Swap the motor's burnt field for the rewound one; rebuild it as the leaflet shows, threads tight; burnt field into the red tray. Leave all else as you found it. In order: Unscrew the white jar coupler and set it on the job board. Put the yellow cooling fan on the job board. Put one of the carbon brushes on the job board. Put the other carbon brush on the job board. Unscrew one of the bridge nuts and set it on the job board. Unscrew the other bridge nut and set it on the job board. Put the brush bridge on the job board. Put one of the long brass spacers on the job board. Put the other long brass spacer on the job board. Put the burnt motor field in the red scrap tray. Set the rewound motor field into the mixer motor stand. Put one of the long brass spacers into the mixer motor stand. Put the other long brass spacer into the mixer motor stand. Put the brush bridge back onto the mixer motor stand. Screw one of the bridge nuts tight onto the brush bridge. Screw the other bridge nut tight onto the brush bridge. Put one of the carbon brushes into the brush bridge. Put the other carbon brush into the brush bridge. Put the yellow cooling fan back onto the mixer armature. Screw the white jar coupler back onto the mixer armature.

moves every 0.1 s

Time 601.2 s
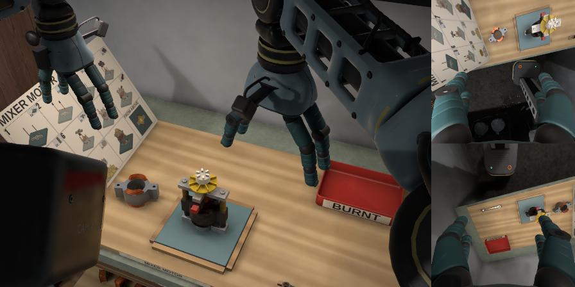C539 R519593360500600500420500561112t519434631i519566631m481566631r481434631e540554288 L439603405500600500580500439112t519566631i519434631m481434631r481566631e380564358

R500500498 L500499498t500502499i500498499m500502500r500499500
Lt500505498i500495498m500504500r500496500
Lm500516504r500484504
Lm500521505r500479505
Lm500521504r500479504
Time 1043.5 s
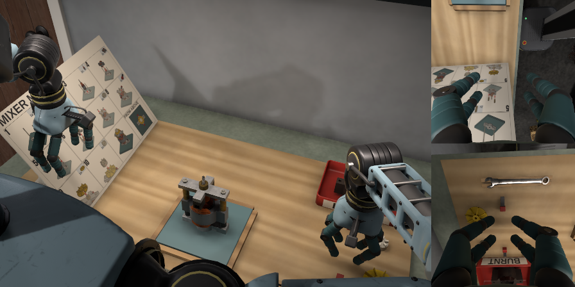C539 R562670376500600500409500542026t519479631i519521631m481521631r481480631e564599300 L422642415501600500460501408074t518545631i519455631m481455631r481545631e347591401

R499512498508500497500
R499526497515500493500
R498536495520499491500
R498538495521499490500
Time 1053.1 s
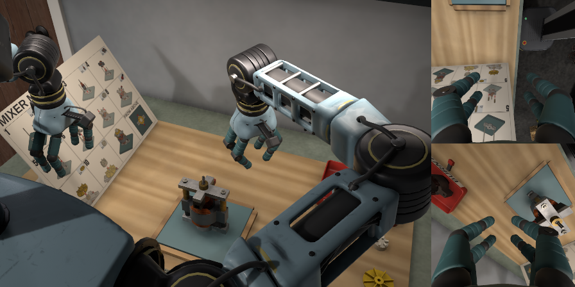C539 R518643416506599514408511462026t518479631i519521631m481521631r481480630e552587339 L422642416501600500460501408074t518545631i519455631m481455631r481545631e347591401

R552514486493438493500e514509479
R552519487494437494500e512509481
R552523487494437495500
R552526487494437496500
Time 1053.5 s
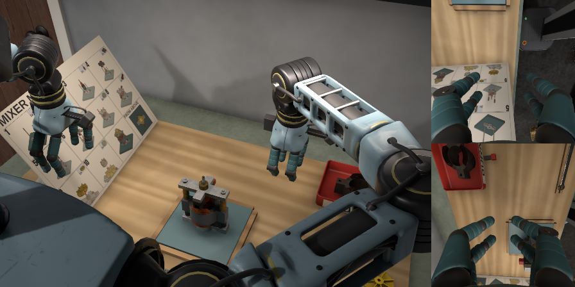C539 R538649411503599509466510406026t518479631i519521631m481521631r481480630e557591332 L422642416501600500460501408074t518545631i519455631m481455631r481545631e347591401

R552528486494437496500
R552529487495437497500
R552529487496437497500
R552529487496437498500
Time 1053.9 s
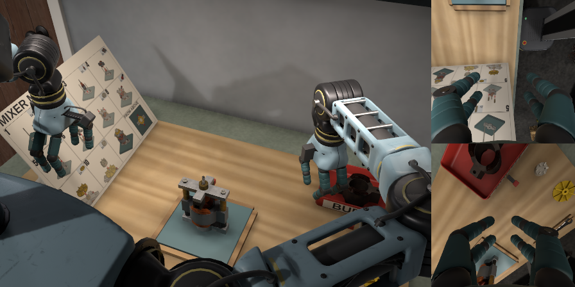C539 R556659407501600505538504408026t518479631i519521631m481521631r481480630e559596328 L422642416501600500460501408074t518545631i519455631m481455631r481545631e347591401

R550528487496439499500
R546526488496443500500
R536520490498455500500
R521511494499473499500
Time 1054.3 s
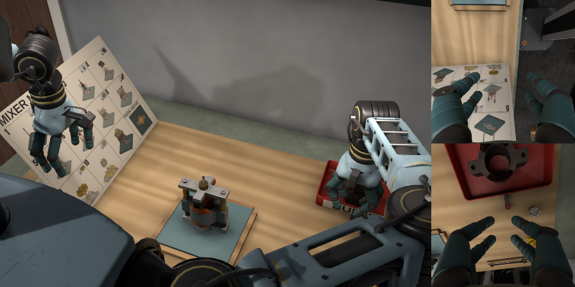C539 R572668403499600500586501450026t518479631i519521631m481521631r481480630e559600328 L422642416501600500460501408074t518545631i519455631m481455631r481545631e347591401

hold
R501500498500496499500
R499499499
hold
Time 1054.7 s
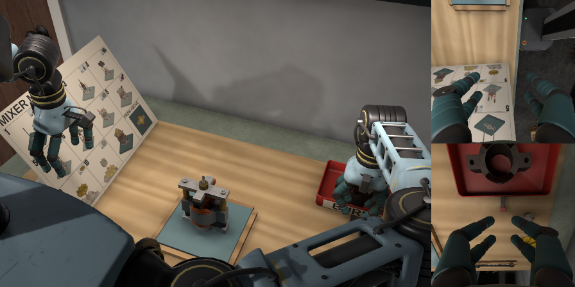C539 R574670402500600500591500459026t518479631i519521631m481521631r481480630e559601328 L422642415501600500460501408074t518545631i519455631m481455631r481545631e347591401

hold
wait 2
R498499499
R498498499
hold
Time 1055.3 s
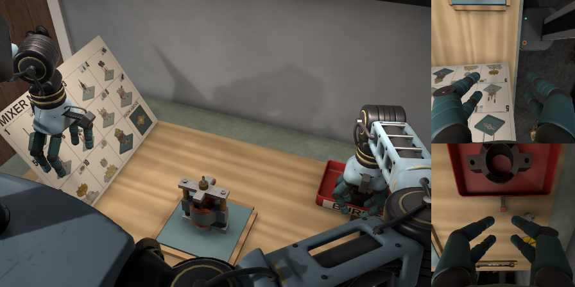C539 R574670402500600500591500459026t518479631i519521631m481521631r481480630e559601328 L422642415501600500460501408074t518545631i519455631m481455631r481545631e347591401

hold
hold
R499513499498499501500e496502508
R499527498496499502500
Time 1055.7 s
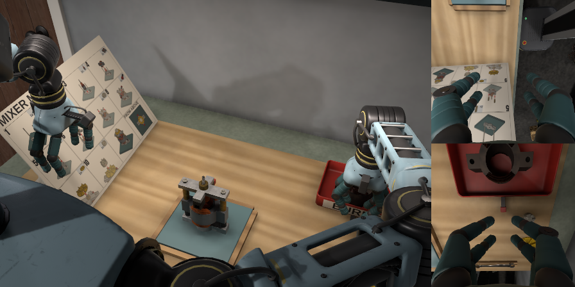C539 R574671402499600499592500460026t518479631i519521631m481521631r481480630e559601328 L422642415501600500460501408074t518545631i519455631m481455631r481545631e347591401

R499539498494498502500
R499542498494498502500
R499536497
R499526497498499501500
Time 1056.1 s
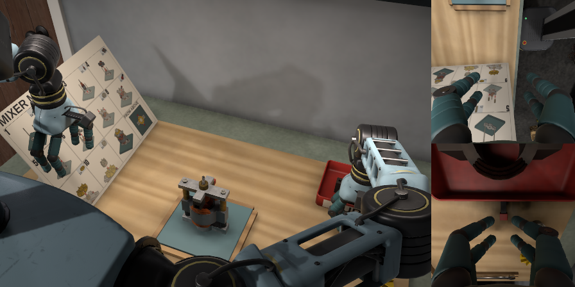C539 R573684402497600493592500462026t518479631i519521631m481521631r481480630e556606335 L422642416501600500460501408074t518545631i519455631m481455631r481545631e347591401

R499515497
hold
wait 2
R499499499
hold
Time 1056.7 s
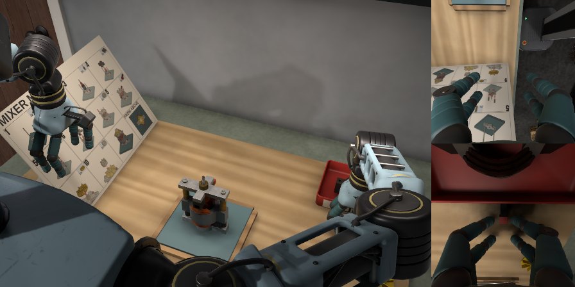C539 R573687401497600492592500462026t518479631i519521631m481521631r481480630e555608336 L422642415501600500460501408074t518545631i519455631m481455631r481545631e347591401

Rt500504500i500496500m500496500r500503500
hold
Rt500504500i500496500
Rt500504500i500496500m500496500r500503500
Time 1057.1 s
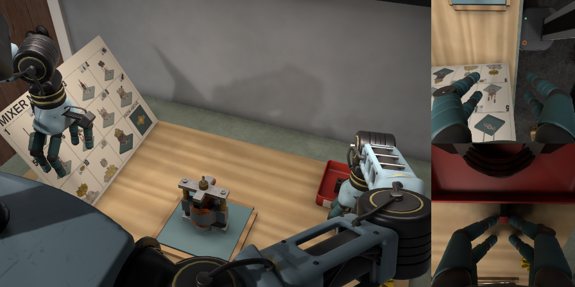C539 R573687401497600492592500462018t518483631i519517631m481517631r481482630e555608336 L422642415501600500460501408074t518545631i519455631m481455631r481545631e347591401

Rt500504500i500496500m500496500r500503500
Rt500504500i500496500r500503500
Rt500504500i500496500m500496500r500503500
Rt501500500i500501500m500496500r500503500
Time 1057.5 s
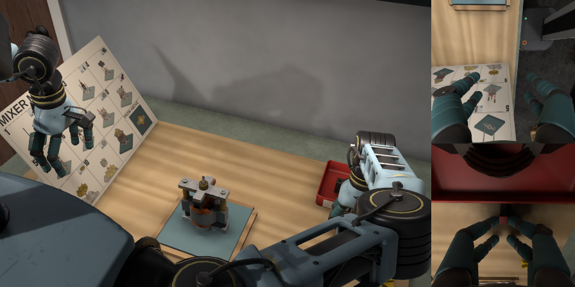C539 R573687401497600492592500462012t518487631i519514631m481513631r481486630e555608336 L422642415501600500460501408074t518545631i519455631m481455631r481545631e347591401

Ri500501500r500503501
Rt500499500m500496501r500498501
Rm500496500
Rm500496500
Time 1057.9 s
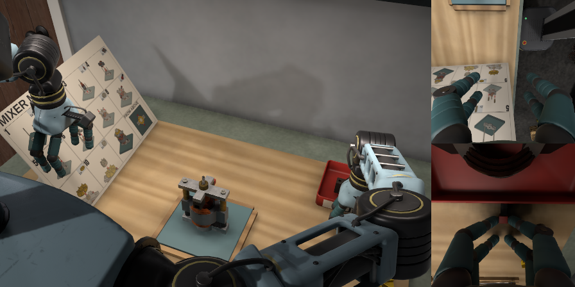C539 R573687401497600492592500462014t518486631i519515631m481509631r481485631e555608336 L422642416501600500460501408074t518545631i519455631m481455631r481545631e347591401

Rm500495500
Rt500507497i500489496m500490495r500512495
Rt500515493i500477489m500480488r500524488
Rt500520490i500469483m500474482r500531483
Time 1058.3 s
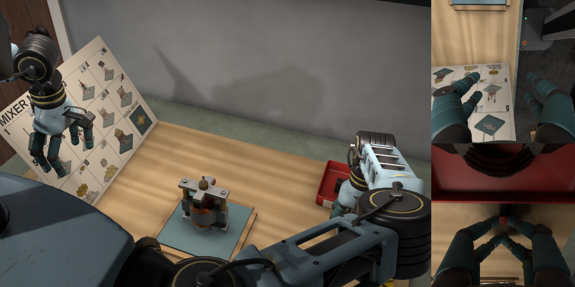C539 R573687401497600492592500462009t518488630i519513630m481502628r481491629e555608336 L422642416501600500460501408074t518545631i519455631m481455631r481545631e347591401

R499498499i500471484r500526485
R499495499m500478485
R498487498
R496476497
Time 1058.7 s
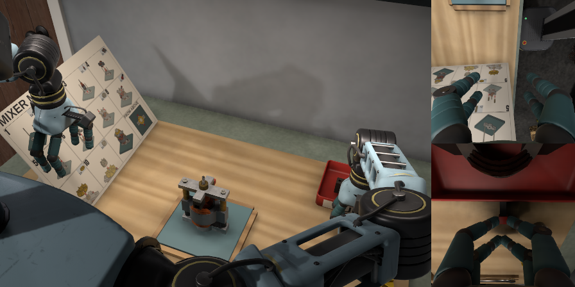C539 R573685401497600492592500462008t518488630i519512630m481502628r481492629e555607335 L422642416501600500460501408074t518545631i519455631m481455631r481545631e347591401

R483471490501500500500
R464473479502501499500
R447479469503501499500
R436484462503501499500
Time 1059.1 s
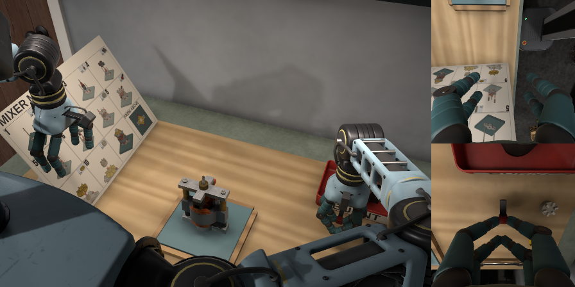C539 R561677395498600495592500461008t518488630i519512630m481502628r481492629e560602325 L422642415501600500460500408074t518545631i519455631m481455631r481545631e347591401

R431487460503501499500
R429488460503501500500
R430488464503501500500e505495480
R432486470e501495491
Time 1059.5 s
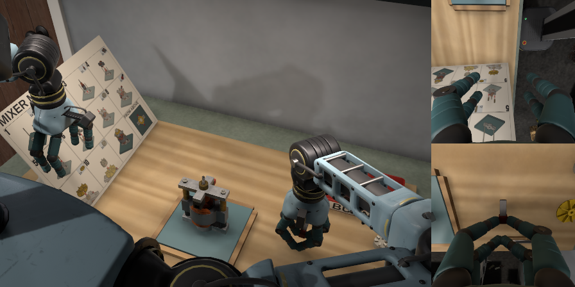C539 R541673384500600499592499460008t518488630i519512630m481502628r481492629e563600313 L422642415501600500460500408074t518545631i519455631m481455631r481545631e347591401

R434484478501500500500e499495505
R438483485e497494516
R441482491500500501500e495493524
R443482495e492492531
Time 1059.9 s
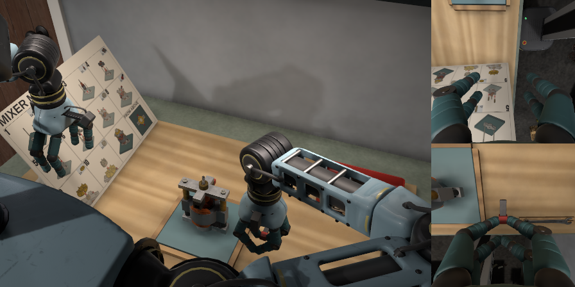C539 R518667378501600500592500460008t518488630i519512630m481502628r481492629e563598317 L422642416501600500460501408074t518545631i519455631m481455631r481545631e347591401

R443483498
R443486501
R444489505
R444493508
